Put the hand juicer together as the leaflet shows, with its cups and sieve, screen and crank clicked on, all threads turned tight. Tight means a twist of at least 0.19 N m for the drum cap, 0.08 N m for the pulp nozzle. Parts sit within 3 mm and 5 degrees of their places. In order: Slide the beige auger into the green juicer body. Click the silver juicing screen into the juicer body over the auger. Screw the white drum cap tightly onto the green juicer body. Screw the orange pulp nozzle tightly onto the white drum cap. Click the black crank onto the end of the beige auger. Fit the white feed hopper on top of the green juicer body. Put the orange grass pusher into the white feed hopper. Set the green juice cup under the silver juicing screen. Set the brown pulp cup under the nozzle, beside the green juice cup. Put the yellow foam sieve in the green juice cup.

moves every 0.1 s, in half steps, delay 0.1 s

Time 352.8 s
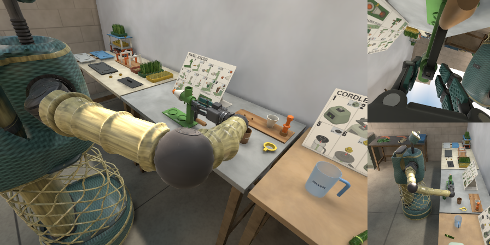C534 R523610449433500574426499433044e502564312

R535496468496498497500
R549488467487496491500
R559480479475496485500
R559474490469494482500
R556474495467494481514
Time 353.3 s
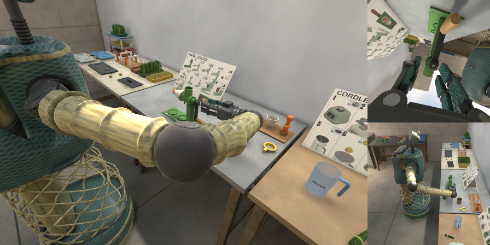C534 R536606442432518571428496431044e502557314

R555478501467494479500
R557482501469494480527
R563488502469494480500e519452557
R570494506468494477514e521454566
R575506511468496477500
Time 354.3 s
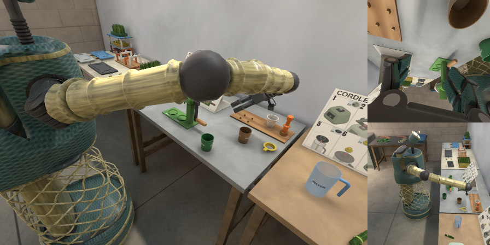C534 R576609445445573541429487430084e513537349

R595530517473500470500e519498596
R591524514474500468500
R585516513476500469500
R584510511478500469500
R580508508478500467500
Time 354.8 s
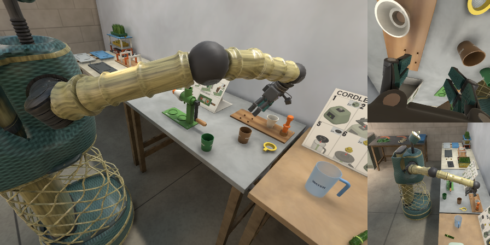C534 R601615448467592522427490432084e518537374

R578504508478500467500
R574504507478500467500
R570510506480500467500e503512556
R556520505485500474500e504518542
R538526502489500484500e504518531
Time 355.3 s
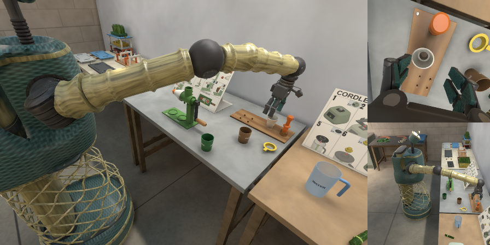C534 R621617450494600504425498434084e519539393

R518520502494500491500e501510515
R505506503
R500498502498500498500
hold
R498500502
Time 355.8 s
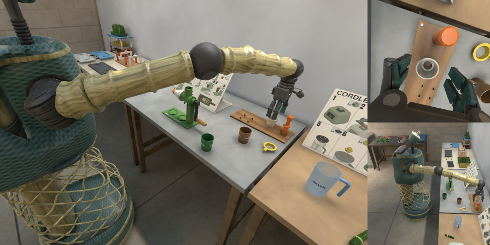C534 R625620450500600500425500434084e519542397

R498500500
R498506502
R495524505
R494538507500502498500
R497540505
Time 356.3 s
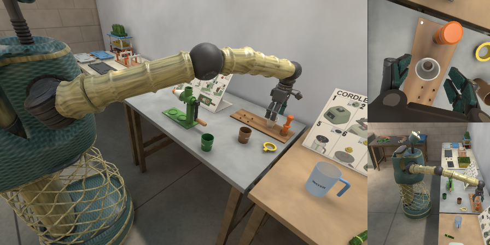C534 R624624451500600500425500434084e519542397

R498530502
hold
R500502500
R500496500500500500464
R498498502
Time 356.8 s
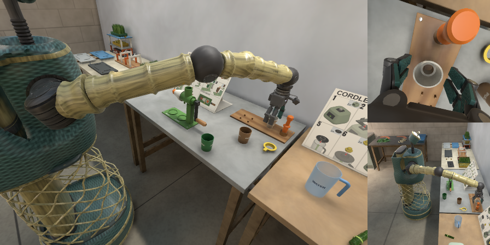C534 R624629451500600500425500434084e520544397

hold
hold
hold
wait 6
R498496502
hold
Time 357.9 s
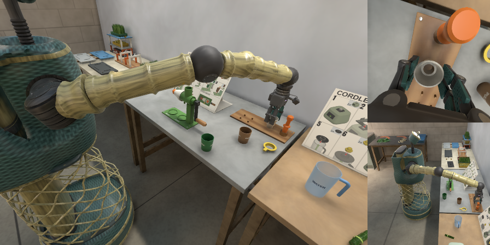C534 R624629451500600500425500434055e520544397

hold
hold
R498478500
R492456500500498500500
R469442504500496500500
R446440505500494502500e480434457
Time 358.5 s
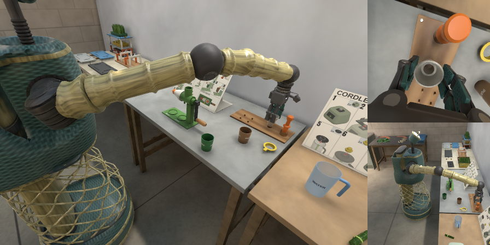C534 R623623451501600500425500434055e518538395

R429440506500492502500
R419444506500490502500
R411446507500488502500
R409446508500488502500
R406448510500488502500e463438452
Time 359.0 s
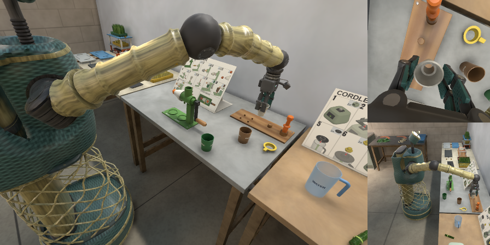C534 R604610452500600500431500428055e511520384

R406450510500488502500e464444454
R406452510500488502500e463446460
R406452512500488502500e462448464
R405452514500486502500e464454466
R405454516500486502500e464458468
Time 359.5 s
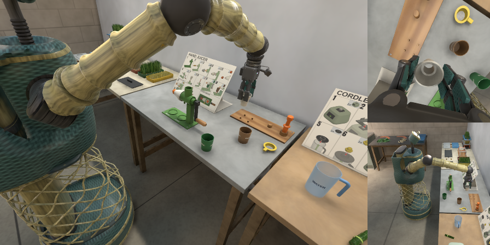C534 R579597455500600500439500421055e500503371

R403458515500486502500
R403460513500484502500
R402460513500486502500e465466471
R402462513500486502500
R402464511500486502500
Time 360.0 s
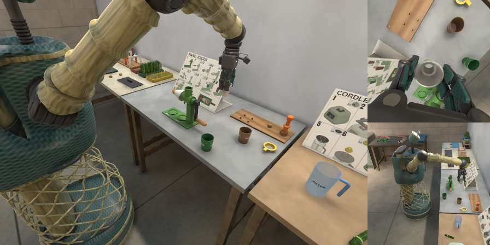C534 R553586458500600500450500413055e490492363

R400466510500486502500e464472474
R400466510500486502500e466476475
R402470511500486502500e466476477
R404476509500488500500e467476479
R408482510500488500500e471480484
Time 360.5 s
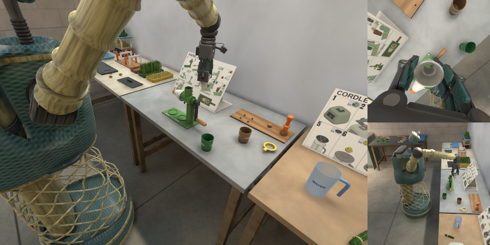C534 R526577460500600500462500407055e479484356

R427496508502490502500
R454510505502494502500
R479512504
hold
hold
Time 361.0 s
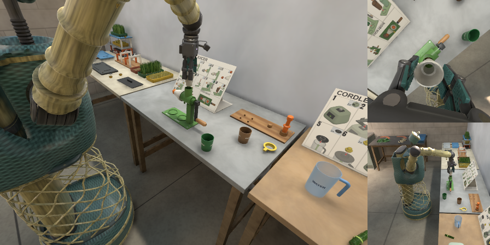C534 R510576462500600500469500405055e475480353

hold
R500500500
hold
hold
R500500500
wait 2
R500500502
hold
R500502502
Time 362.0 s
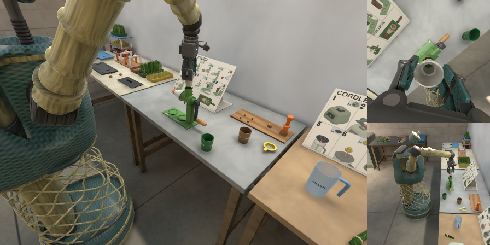C534 R510577462500600500469500405055e475481353

R500506502
R500510502498500502500
R500512502
R500512502
R498510500
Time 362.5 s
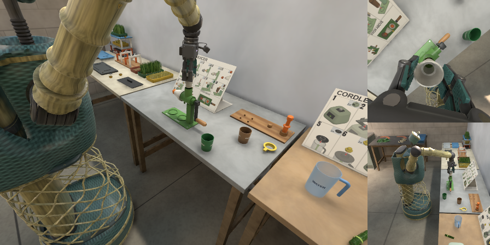C534 R510579462499600499469499405055e476481355

R498510500
R500510502
R500510502
R500510500e511508498
R500510500e511508496
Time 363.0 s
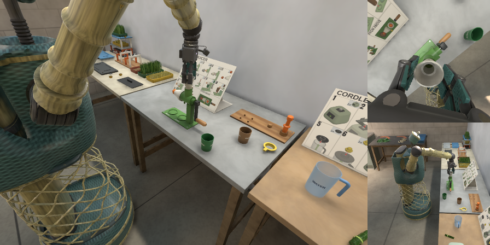C534 R510582462499600499469499405055e477482356

R500512500e506504501
R498512502e504504503
R498510502e504502503
R500510500e504502503
Re502502500
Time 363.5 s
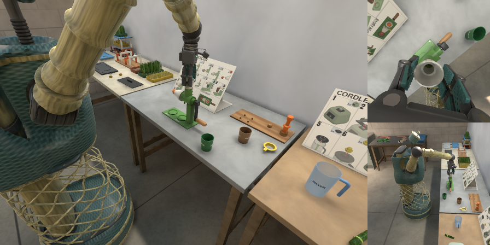C534 R510585462499600499469499405055e478482356

R500500500
hold
hold
hold
hold
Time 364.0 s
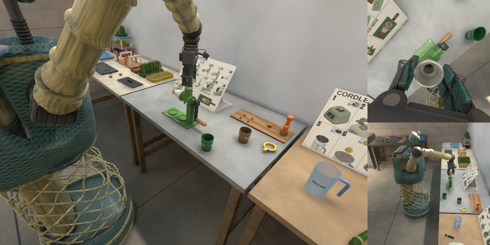C534 R510585462499600499469499405055e478482356

hold
R500500500500500500521
hold
hold
hold
R500492500
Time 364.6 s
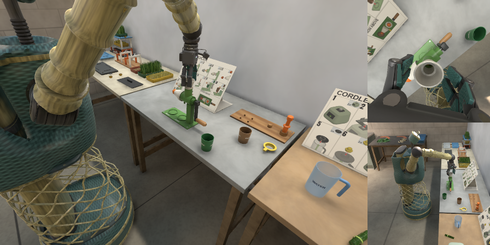C534 R510585462499600500469499405076e478483356

R502474500
R515460497498498500500
R541456490492494500500
R568462487488492500500e511506515
R587472483486490499500e520510522
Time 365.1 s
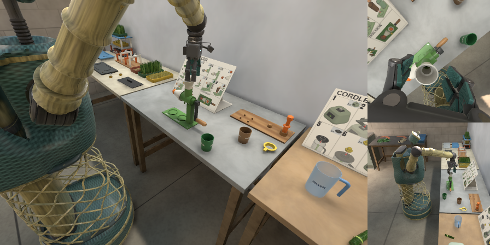C534 R517576461499600496472496404076e477481356

R594480480484488499493e523512529
R598484479484488497500e526514534
R600490477486488497489e528518532
R603496474488488498500e529520528
R604502472490488498493e532526525
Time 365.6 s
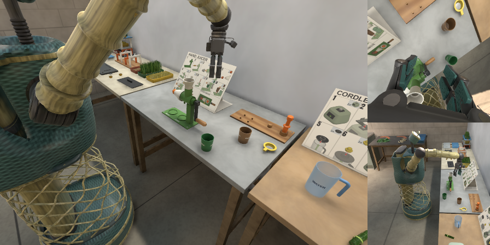C534 R543572455501599483482484403063e484486363

R601508473492488498500e534530523
R599512473494488499500e535534519
R599516473498488500500e535536517
R600520471500490500500e538540516
R598524471500490500500e538544516
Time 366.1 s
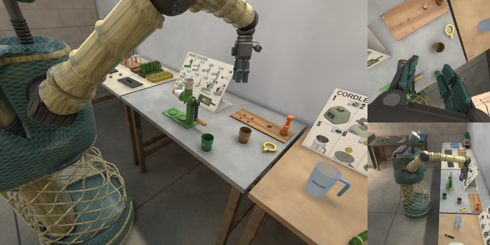C534 R573575447502598479494479402056e495497370

R597528473502490500500e539548518
R597532475504490501500e539550520
R597534477504488501500e541554520
R596538479506488499500e541560520
R594542480508490500500
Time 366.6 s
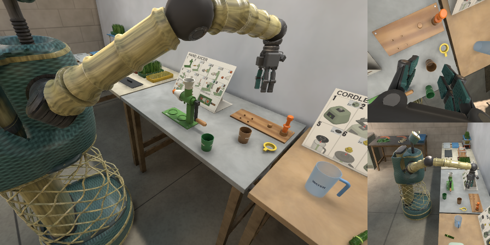C534 R597582441501598482504482402056e504508374

R594546480510488500500
R591548484512488500500
R589552485514488501500
R587554485514490501500
R580558486512490500500
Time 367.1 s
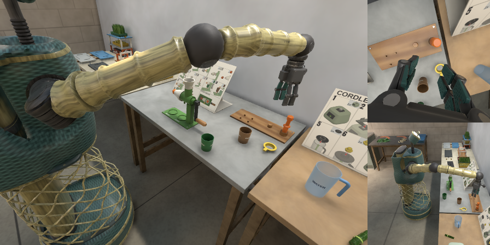C534 R622595436500600493514493401056e515528383

R567556489510492500500
R546550495506494499500
R525538497505496497500
R510518500
hold
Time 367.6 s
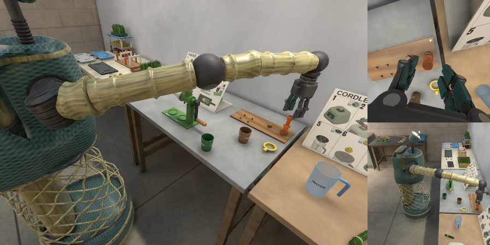C534 R635608434499600500520501402056e521550396

hold
hold
hold
hold
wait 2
R499514506
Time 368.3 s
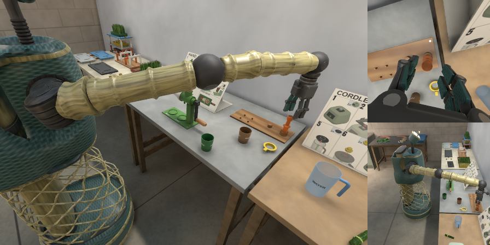C534 R636608434500600500520500402056e521550396

R498532508498502500500
R498542508
R499536504
R498520500
hold
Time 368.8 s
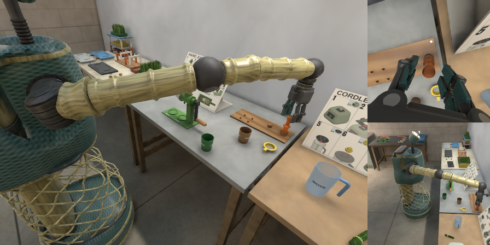C534 R636615435500600499519499402056e522553397

R498498502
R498498502500500500460
R500498502500500500460
R500498500500500500460
R498500502500500500462
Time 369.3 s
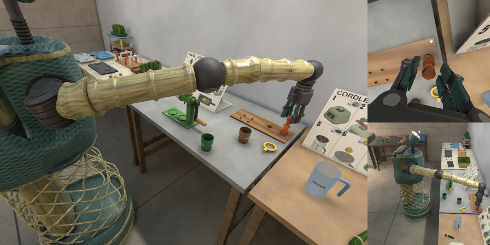C534 R636616435500600500519500402037e522553396

R498500502
hold
hold
hold
R496478501
R491456502
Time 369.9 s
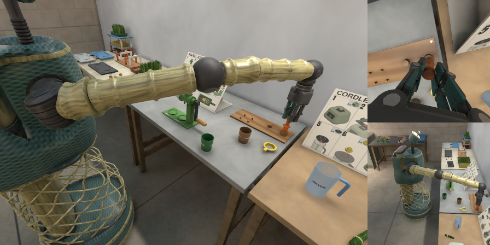C534 R636616435500600500519500402025e522553396

R470438506502500500500e490446457
R444432513
R430432514504498501500
R421438517504500501500
R416440520506500501500
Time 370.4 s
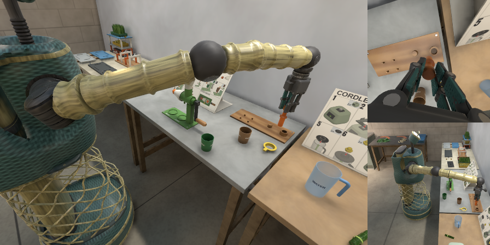C534 R626602437500600501520501402025e518536383

R413438519
R409438518504500501500e464440434
R406442520504500501500
R406444520504500503500
R406446522504500503500
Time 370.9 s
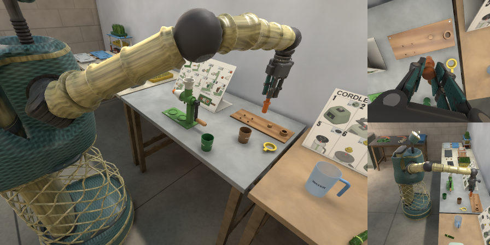C534 R602587442501600504520504402025e508517364

R406448522e464460456
R404448521502500502500e466464458
R406448522502500502500e466464465
R406450522e466466469
R404452521
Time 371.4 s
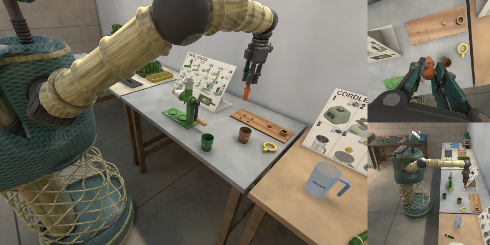C534 R576573447501600507520506402025e498505352

R402454521
R402456523
R402458523500498502500e467470483
R402458523e468472485
R402460523e467470491
